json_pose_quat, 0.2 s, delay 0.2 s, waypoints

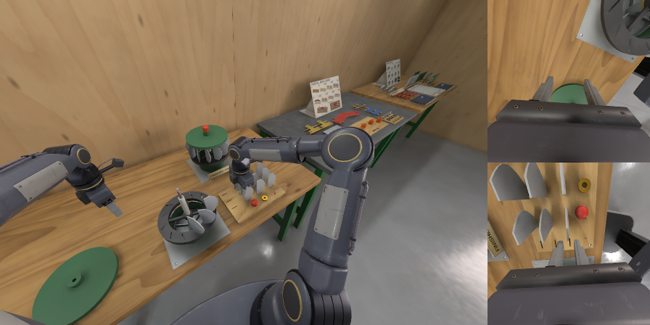R 477 -176 113, 0 0 -100, -97 -25 0, 20. L 513 284 177, 0 -1 -100, -86 -51 1, 60. Base. Camera 52 -29 672, 70 -26 -66, -35 -94 0
{"right": {"position": [0.477, -0.176, 0.113], "rotation": [0.000, -0.790, 0.613, 0.001], "gripper": 0.020}, "left": {"position": [0.513, 0.284, 0.177], "rotation": [0.005, 0.868, -0.496, 0.002], "gripper": 0.060}, "base": [0.000, 0.000, 0.000]}

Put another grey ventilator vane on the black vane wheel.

{"right": {"position": [0.485, -0.208, 0.091], "rotation": [0.000, -0.790, 0.613, -0.001], "gripper": 0.000}, "left": {"rotation": [0.005, 0.867, -0.499, 0.002]}, "base": [0.000, 0.000, -0.001]}
